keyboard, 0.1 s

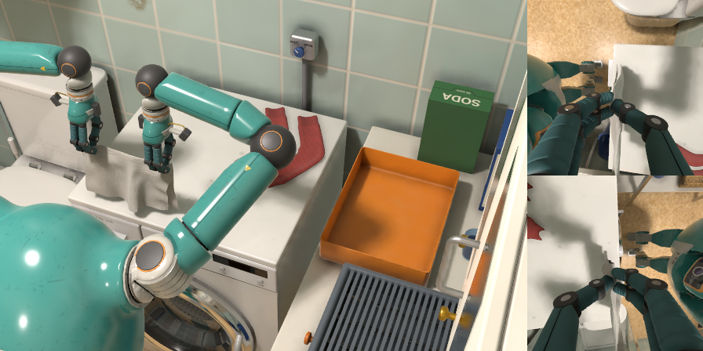R -268 1136 1118, -3 100 -9, -38 -10 -92, 0, tips 0 -10 144, 12 3 145, -12 3 145. L -448 1132 1188, -4 100 -9, 38 10 92, 0, tips 0 3 146, 12 -9 146, -12 -8 146. Base. Camera 2181, -2 72 69, 100 3 0

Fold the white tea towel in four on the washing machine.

R> a7 s16 k1 L> a5 f1 s15 k1
